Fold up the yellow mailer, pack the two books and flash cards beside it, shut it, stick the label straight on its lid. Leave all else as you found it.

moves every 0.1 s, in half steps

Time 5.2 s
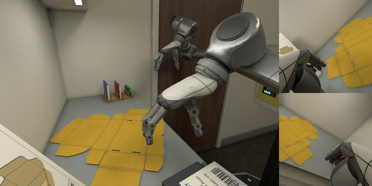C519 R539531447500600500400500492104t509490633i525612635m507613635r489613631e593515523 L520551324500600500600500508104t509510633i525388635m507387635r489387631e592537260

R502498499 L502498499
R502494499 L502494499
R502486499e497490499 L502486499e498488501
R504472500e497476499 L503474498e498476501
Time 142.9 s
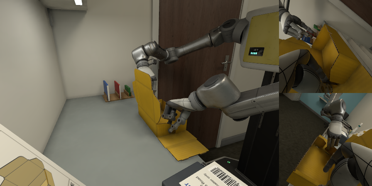C519 R514561420502600493527492404019t514526634i517575635m507547581r489543571e557520515 L527577369458590491544512411000t517459634i518446635m507452568r489454561e611496292

R518502445507512500500t499496500i499505500 Lt502475489
R516502446507514500500t500499500i500502500e485500464 Lt502475490
R515504448507514500500t499496500i500505500 Lt502475490
R516510453505512501500t500498500i500501500 Lt502475490
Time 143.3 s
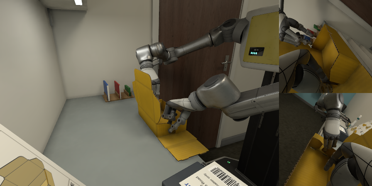C519 R517562408502600499518498402025t514522634i516580636m507547581r489543571e554520508 L527577369458590491544512411000t517459634i518446635m507452568r489454561e611496292

R512534467t499496500i500504500 Lt502475490
R507560481501504502500t499493500i500506500 Lt502475489
R506578494t499491500i500509500 Lt502475489
R503580498t499492500i500507500 Lt501482493i503517492
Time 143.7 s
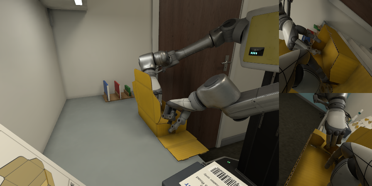C519 R518573404502600500514500401035t513515634i516587636m507547581r489543571e555526503 L527577369458590491544512411000t517459634i518446635m507452568r489454561e611496292

R503568501i500504500 Lt500495498i501505498
R501548502 L503490501t500501500i500499500
R503526501 L505450501
L509416499504498500500
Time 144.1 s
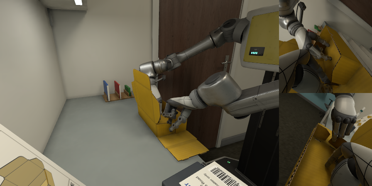C519 R518582403501600499514499401042t512510634i516589635m507547581r489543571e557530502 L528573369458590491544512411000t517461634i518444635m507452568r489454561e611493292

Rt500501500i500502500 L513416487518486498500t500500499i500500499
L522440475533476496500t500502500i499495500m500501504r500501503
Ri499503500 L526470463540470497500t499505500i498491500m500501503r500501506
L527492456541470498500t500503501i499493501m500501507r500501506
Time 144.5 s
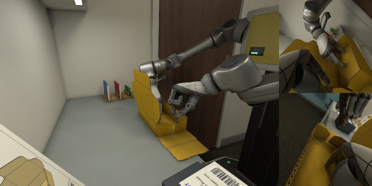C519 R518582403501600500514499401042t512510633i516590635m507547581r489543571e557531502 L532559365460592503557528423000t516463634i518441635m507452571r489455564e623493283

Rt500502501 L527504456541470498500t499505500i499493500m500500505r500501506
Ri499504501 L525508457543468497500i499496500m500500503r500501505
L525512457543468497500t499506500i499494500m500500502
L524518459541468498500t499503500i499497500m500500502
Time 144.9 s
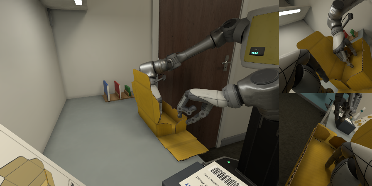C519 R518581403501600500514500401042t512510634i516589636m507547581r489543571e557530502 L538560357459589522573546449009t515468634i517434635m507453576r489456571e643513278

Ri499505500 L521524461541468498500t499505500i499494500m500500502
Ri500499500m500500499 L520530460543468497500t500502500i500497500m500500502
Rt500506500i501494500m500500497r500500497 L520532460543468497500t499505500i500494500m500500502
Rt500508500i501491500m500500496 L521532461541466498500t500503500i500497500
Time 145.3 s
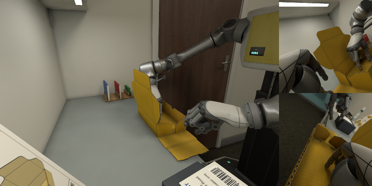C519 R518581403501600500514500401042t512509634i516589635m507547579r489544570e557530502 L543565349455580538582555483016t515472634i516428635m507453579r489456571e662534283

Rt500508500i501492500r500500497 L520534464541466498500t499505500i500494500m500500502
Rt500508500i500494500m500500497r500500497 L520534464541466498500i500497500
Rt500507500i500495500m500500497r500500497 L520534464543466497500t499505500i500495500
Rt500506500i500496500m500500497r500500497 L520532464541468498500i500497500
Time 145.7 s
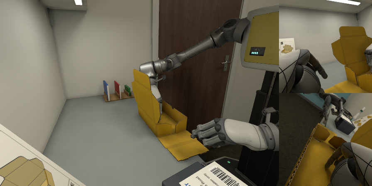C519 R518581403501600500514499401042t512509634i516588635m507547575r489544566e557531502 L547571342445568550583553519024t514478634i517423635m507453581r489456571e678554298

Rt500505500m500500497r500501497 L522534463541468498500t499505500i500495500
Rt500505500i500497500m500500497 L520532467537470496500t499504500i499495500
Rt500504500i500498500m500501498r500501499 L512520481522480498500t500502500i500497500
Rt500504500m500501500r500501501
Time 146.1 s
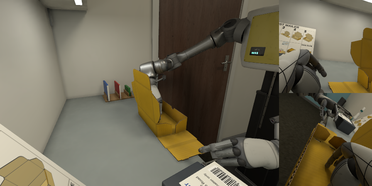C519 R518582403501600500514499401043t512509634i516588635m507547571r489545563e557531502 L550575335437556554577543546031t513482634i516417635m507453581r489456571e688565312

Rt500503500i500499500m500500502r500500502 Lt500499500
hold
Rt500502500m500499502r500499502
Ri500500501m500500502
Rm500500502r500500502 L498502501
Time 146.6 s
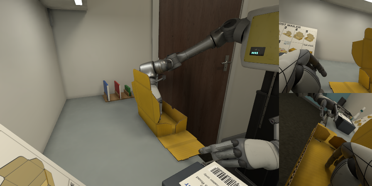C519 R518582403501600500514499401043t512508634i516588635m507547574r489544566e557531502 L550576335436555553577543547030t513482634i517417635m507453581r489456571e688566313

Rt500501500i500501500m500500502
Ri500501500m500500502r500500502
Rm500500502
hold
Ri500501501m500500501r500500501
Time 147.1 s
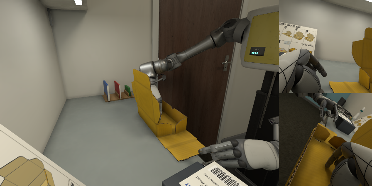C519 R518582403501600499514499401043t512509633i516589635m507547577r489544568e557531502 L550576335436555553577543547030t513482634i517417635m507453581r489456571e688566314

Rm500500501 L498522501504496500500
L499556503509490499500t500501500i500499500
Ri500502500m500500501r500499501 L497556514508484498500
L492528529505478497500e495548604
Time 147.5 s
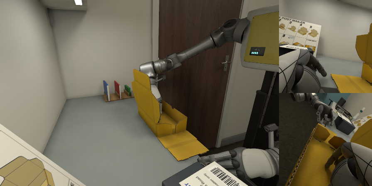C519 R518582403501600499514499401043t512509633i516588635m507547578r489544569e557531502 L550584336433553552574540554031t513482634i516417635m507453581r489456571e689571324

L490506534504470495500t500502500i500498500e491548623
L489498532505466492500t500501500i500499500e486544642
L492490521508472486500e478524595
L494480509510486475500e473502505
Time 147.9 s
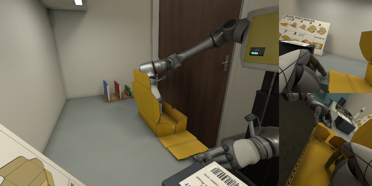C519 R518582403501600499514499401042t512509633i516590635m507547578r489543570e557531502 L548584342427556539563533570033t513483634i516415635m507453581r489456571e686579348

R502522503 L494474501513494468500t500499500i500501500e465490446
L495472499514498466500t500494500i500505500m500500498r500500499e456486431
L492464502514498466500t501489499i501509499m500500496r500500497e444484438
L489452509514496466500t501488498i501510499r500500497
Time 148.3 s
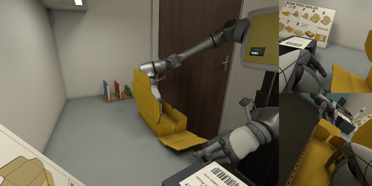C519 R518582403501600500514499401043t512509633i516589635m507547578r489543570e557531502 L547579342440567544566510575026t514479634i517420635m507453579r489456570e677577337

L491452515508504471500t500491498i500508499m500500497r500500497
L490462518502518485500t499505501i499496501m499500503r500500503
L490470518499526494500t498509502m499500502
L490474518500526496500i499495501m500500502
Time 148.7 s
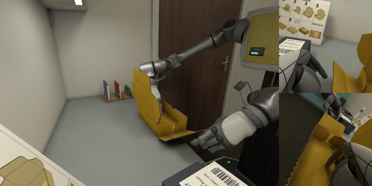C519 R518582403501600500514499401043t512509633i517589635m507547578r489543570e557531502 L546571346453573551573499568023t514477634i517422635m506453579r489456570e667573327

L490476518496528498500t499508500i500496500m500500501r500500501
L491482520492528498500t500503500i499500500
L493484519490528499500t499505500i500497500m500500501
L493484519488526500500t500503500i500499500
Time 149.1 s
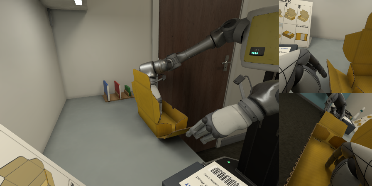C519 R518582403501600500514499401043t512509633i517589635m507547578r489543570e557531502 L544567350466576555585501552030t513482634i516419635m507453580r489456571e662567317

L491484520488526500500t499506500i500496500
L494486520488528500500t500503500i500499500
L495486522483522503500t499505500i500496500
L496488524476512510500t500500499i500498500
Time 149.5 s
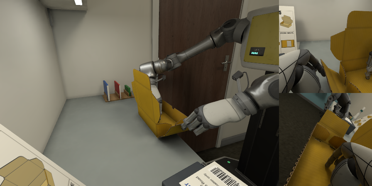C519 R518582403501600500514499401043t512509633i517589635m507547578r489543570e557531502 L543565354475581552593506535037t512487634i516415635m507453580r489456571e657562310

L496490524470508516500t500500499i500495500
L497490525468506517500t500499500i501496500
L498494520478504514500i501497500
L499498510490502506500
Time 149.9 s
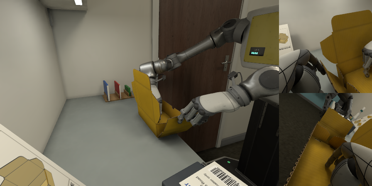C519 R518582403501600500514499401043t512509633i516589635m507547578r489543570e557531502 L543563358467587536593523528039t512487634i516410635m507453580r489456571e655563313

L499500503
hold
Lt500502500
L495502508493506504500t500501500
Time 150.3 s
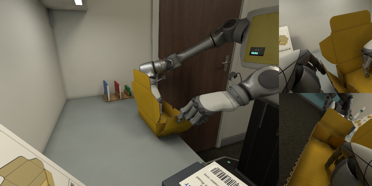C519 R518582403501600500514499401043t512509633i516589635m507547578r489543570e557531502 L542563358467588535593524527040t512488634i516410635m507453580r489456571e655563313

L491504520486512511500t500501500i501499501
L486506527479516515500
L485506530478518518500t500502500i501498500
L485506530478518518500i500498500
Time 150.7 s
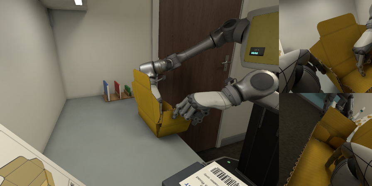C519 R518582403501600500514499401043t512509633i516589635m507547578r489543570e557531502 L539564363460588526592538511042t512489634i517408636m507453580r489456571e654563314

L485508530477518516500t500502500i500497500
L484508528479518515500i500498500
L484508528480518517500t500502500i500497500e490494495
L485508530478518518500e491494496
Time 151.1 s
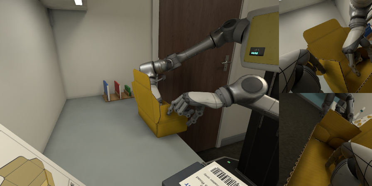C519 R518582403501600500514499401043t512509633i516589635m507547578r489543570e557531502 L536565369452586517587549492045t512491634i516407636m507453580r489456571e652563314

L485506530478518518500e490496499
L489504523484514512500i501498499e491498501
L495504510493508504500
hold
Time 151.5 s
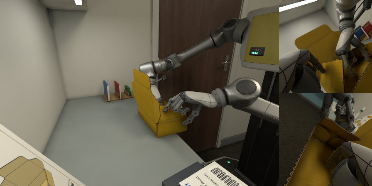C519 R518582403501600500514499401043t512509633i516589635m507547578r489543570e557531502 L534566372447584512582554481046t512491634i515405635m507453580r489456571e651562314

L499502503
Lt500502500i502502501
L498506504499508498500t500501500i501503501
L497516507499520494500t500496500i501508501m500500499r500500499
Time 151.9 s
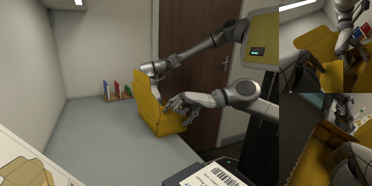C519 R518582403501600500514499401043t512509633i516589635m507547578r489543570e557531502 L534567373448584514581554477047t512492634i515405635m507453580r489456571e650561313

L494518506496528490500t501487500i502516500m500500497r500500497
L493512500494528487500t501475497i503528497m500500496r500500497
L493508497493528485500t501475496i503528495r500500497
L493506497492528484500t499504500i499497500m500500503r500500503
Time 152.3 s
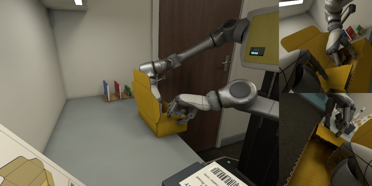C519 R518582403501600500514499401043t512509633i516589635m507547578r489543570e557531502 L533569373459589520579545458014t515471632i518429633m507453576r489456568e643548301

L492506498492528484500t498514502i499484502m500500502
L492506498492526484500t498511502i498484503m500500502r500500503
L492506498492524484500t499504500i499492500m500500502
L495504499491522485500t501498500i500495500
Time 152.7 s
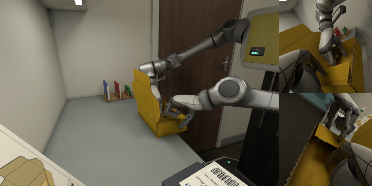C519 R518582403501600500514499401043t512509633i516589635m507547578r489543570e557531502 L532571373473594521574534442035t513483634i515411636m507453580r489456571e632530291

L496504500489522486500i501503500m500500501
L495504499487520487500t500498500i501505500
L496504500487520487500t501497500i501510500
L496506500486520485500i501503500
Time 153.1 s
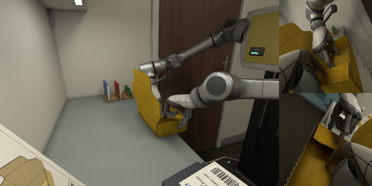C519 R518582403501600500514499401043t512509633i517589635m507547578r489543570e557531502 L532572372484597516566522429031t514480634i515412636m507453580r489456571e622513289

L496506500486520485500t501487498i502513499m500500497r500500498
L496504500484518486500t501488498r500500497
L497504499484516486500t500497500i501505500m500500496r500500497
L497504499484516486500t498503500r500500497
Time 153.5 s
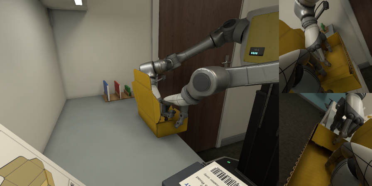C519 R518582403501600500514499401043t512509633i517590635m507547578r489543570e557531502 L531573372495600507558508419021t515471633i516416635m507453576r489456568e612499293

L497502502488514491500t498504500
L496498505t499502500e481480514
L499502505503502501500t500495500i501507499
L501508502510500505500t500495500r500500501
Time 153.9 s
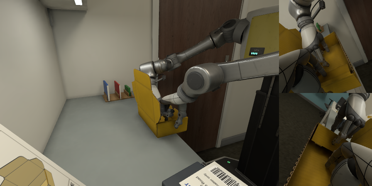C519 R518582403501600500514499401043t512509633i517590635m507547578r489543570e557531502 L531573373497600506554506416020t515472633i517418635m507453576r489456567e608494295

L502514499515498509500t500495500i500506500m500500501
L503516498519498512500t500497500i500506500
L504518495519500512500
L503520493519500512500t500499499
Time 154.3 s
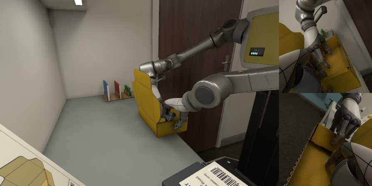C519 R518582403501600500514499401043t512509633i516589635m507547578r489543570e557531502 L531576372488598518553522418014t516468633i516422635m507453576r489456568e613500292

L504518491515500509500t499499499m500500499
L504514488508502505500t500497499i501506499
L504508491t500497500
L503506493500502500500t500497500m500500501
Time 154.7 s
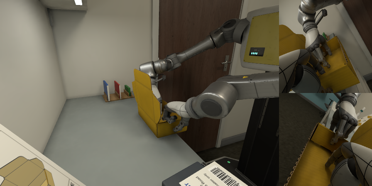C519 R518582403501600500514499401042t512510633i516590635m507547578r489543570e557531502 L531577371485596523551528419012t516465632i517422635m507452575r489456568e616503290

L503506493507502503500t499498500i500507499
L505504492517500508500t500497500i501509499m500501500r500500499
L505502492524498513500t500496499i501510498m500501500
L505502492527498517500t500495499i501512498m500500499
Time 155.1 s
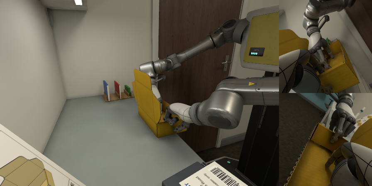C519 R518582403501600500514499401042t512510633i517590635m507547578r489543570e557531502 L532577371478591535548541423007t517461632i517424635m507453575r489456567e621510289

L505498492520500514500t500494498i501513497r500499499
L501498495510500505500t499494498i501513497m500500499
Lt500493498i502514497m500500499
Lt500493498i502514497r500500499
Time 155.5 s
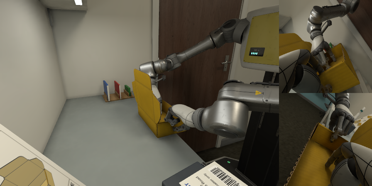C519 R518582403501600500514499401043t512509633i517590635m507547578r489543570e557531502 L532577371475588541546548426002t517459631i517428635m507453574r489455566e626519289

Lt500491498i502514497m500500499
Lt500489497i501515496r500500499
Lt500488496i501517495m500500499r500500499
L499500498493500497500t500487495i502519494m500500499r500500498e483470499
L497500502482498490500t501485495i503521494m500499498r500499498e462436500
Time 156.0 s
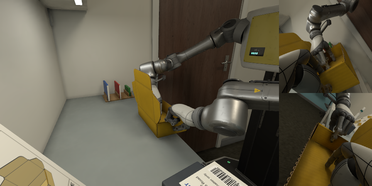C519 R518582403501600500514499401043t512509633i516589635m507547578r489543570e557531502 L532577370477589538547545424001t517458632i517428635m507453572r489455564e625516289

L495502503477498486500t500486495m500500497r500499498e448418506
L495502503476498484500t500489496i502518495m500500497r500499498
L495506503473498483500t500490496i502515495m500499497r500499498
L493508504473500483500t500491497i502513496
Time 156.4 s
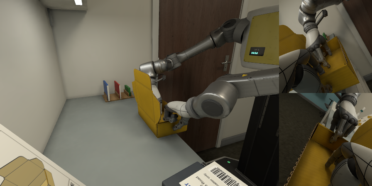C519 R518582403500600500514499401043t512509633i516590635m507547578r489543570e557531502 L531576371487597522552525418002t517459632i517430634m507452569r489454561e614499291

L494512501480500486500t500491497i501512497
L496518498t500492497i501510497r500500499
L498522497496498498500t500491497i501510498
L501526497t500492497
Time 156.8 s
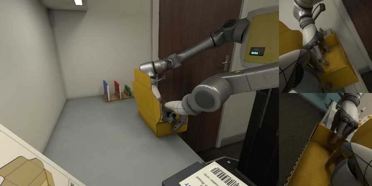C519 R518582403500600500514499401042t512510633i516590635m507547578r489543570e557531502 L531577371490598516552518417003t517459632i517428635m507451568r489454560e610495293

L501526497t500493498i501512497
L501526497t500493498
L501526497t500493498i501512497
Lt500493498
Lt500493498i501511498
L501522497t501483494i502521494m500501502r500500501
L501516497497500495500t503472487i505532487
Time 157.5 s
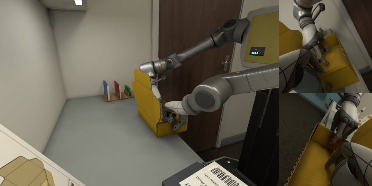C519 R518582403500600500514499401042t512510633i516590635m507547578r489543570e557531501 L531577371490598515552519417003t517460633i517429635m507451567r489454560e610496294

L501510497t503471486i505532486
L501506497498498497500t503471486i506532486m500500501
L501504497498498497500t503471486r500500499
L501504497t503471486
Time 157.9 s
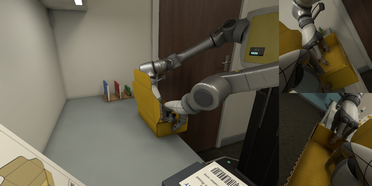C519 R518582403501600500514499401042t512510633i516590635m507547578r489543570e557531502 L531577371491599514552517416002t517459633i517430635m507451568r489454561e609495294

L502502496507498503500t503471486
L503500493519498512500t503471486
L504498491527500517500t503471486
L505496490529500517500t503471486
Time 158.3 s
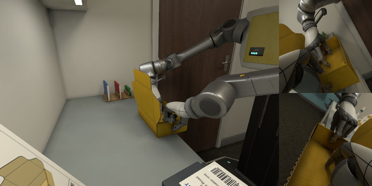C519 R518582403501600500514499401042t512510633i517590635m507547578r489543570e557531502 L531577371485596525551529419001t517458632i517431634m507451568r489454560e614500291

L505494492523498514500t503471486
Lt503472486
Lt503473486i505529487
L500494500503498501500t503473486
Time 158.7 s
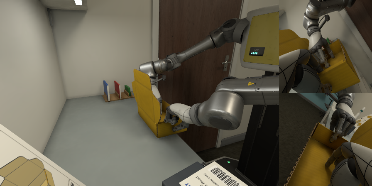C519 R518582403501600500514499401042t512510633i517590635m507547578r489543570e557531502 L531577370479592533549539422000t517457632i517433634m507451569r489454560e620507289

Lt503473486
L501494497t503473486
L501494497503500501500t503473486
L502492496510500505500t503473486
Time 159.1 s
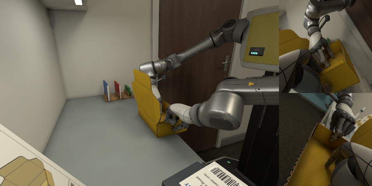C519 R518582403501600500514499401042t512510633i517590635m507547578r489543570e557531502 L531577370479592534549540422000t518457632i517433634m507451569r489454560e620508289

L505492492521498511500t503473486
L504492491520498514500t503470486i505527488
L502490492t503471486i505528487
Lt503471486
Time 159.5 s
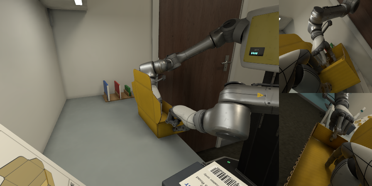C519 R518582403501600500514499401042t512510633i517591635m507547578r489543570e557531502 L532577370473587542546550427000t518456632i518434634m507451568r489454560e627519288

Lt503472486i505530486
Lt503472486i504530486
Lt503472486
Lt503471485
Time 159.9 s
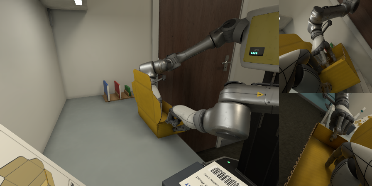C519 R518582403501600500514500401042t512511633i517591635m507547578r489543570e557531502 L532577370474587542546549426000t518456632i517434634m507451568r489454560e627519288

L497490499499500498500t503474487i505528487
L498492504488498491500t502475488i504526488e464440499
L497494507480498486500t502476489i504525489e441402503
L495496508476498484500t502477489
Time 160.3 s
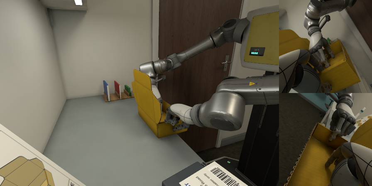C519 R518582403501600500514499401042t512510633i517590635m507547578r489543570e557531502 L531577370481593532550537422000t518455632i522435634m507451568r489454560e620506288

L496498509473500483500t502478490i500523490
L497500511473500483500t503478490e440422536
L497502511473500483500t503478490
L496506509473500483500t503477490i502521491
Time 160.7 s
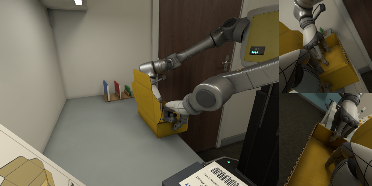C519 R518582403500600500514499401042t512510633i517590635m507547578r489543570e557530502 L531577370492599513553515417000t518456633i518437634m507451567r489454560e608488295

L496512509478500487500t504477489i503520492
L497522507489498493500t504476489i503519492
L500532504495498496500t504477490i502518493
L500540504t502477490i501519492m500500501
